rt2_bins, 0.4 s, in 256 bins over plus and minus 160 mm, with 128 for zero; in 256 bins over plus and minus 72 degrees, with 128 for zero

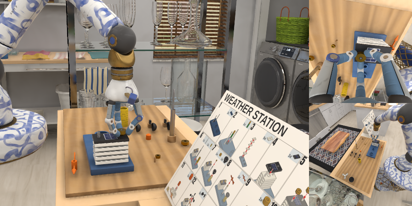R 442 -228 1002, 0 1 -100, -92 39 0, 20, tips 0 -18 146, 16 9 146, -15 9 146. Base. Camera 281 -1132 1336, 26 93 -27, 96 -26 3

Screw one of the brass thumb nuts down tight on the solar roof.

0 128 128 128 128 128 142 217 128 118 132 143 133 135 115 136 134 128 128 128
